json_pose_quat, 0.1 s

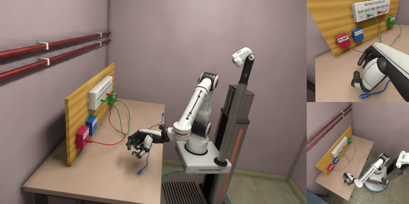R 565 314 102, 65 28 -71, 43 -90 5, 13, tips 24 42 154, 25 91 157, 9 62 106, -14 57 94, -30 56 85. Base. Camera 655 1225 757, -18 -91 -37, -98 15 12
{"arm": {"position": [0.565, 0.314, 0.102], "rotation": [0.064, -0.899, -0.215, -0.375], "gripper": 0.013, "thumb": [0.024, 0.042, 0.154], "index": [0.025, 0.091, 0.157], "middle": [0.009, 0.062, 0.106], "ring": [-0.014, 0.057, 0.094], "little": [-0.030, 0.056, 0.085]}, "base": [0.000, 0.000, 0.000]}

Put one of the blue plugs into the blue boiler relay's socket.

{"arm": {"position": [0.530, 0.309, 0.095], "rotation": [0.086, -0.895, -0.279, -0.337], "middle": [0.008, 0.062, 0.106]}}
